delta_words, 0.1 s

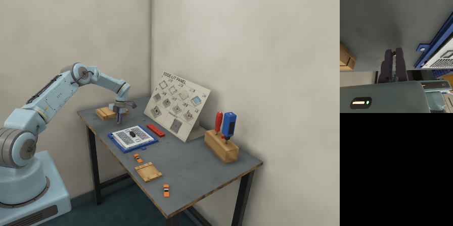R -264 652 1241, -8 98 -15, 80 -2 -60, 8. Base. Camera 1481, 2 43 90, 100 -4 0

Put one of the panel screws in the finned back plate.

R left 1 up 8 near 4 tipaway 3 cw 5 tipright 6 close 7 B500500500
